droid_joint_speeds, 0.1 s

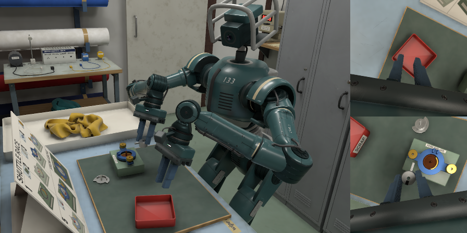R joints 73 17 -64 111 -120 101 54, 445 11 131, 36 20 -91, 46 -89 -1, 30. L joints 71 57 -54 108 -112 98 51, 508 296 148, 37 5 -93, 15 -99 1, 22. Torso joints 327. Base. Camera 848 957 659, -45 -80 -39, -88 48 3

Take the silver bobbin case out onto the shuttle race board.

[-0.11, -0.21, -0.34, 0.25, -0.18, -0.15, 0.28, 1.00, 0.01, -0.01, 0.00, 0.00, 0.00, 0.01, 0.00, 0.80, -0.003, 0.000, 0.000, 0.00]
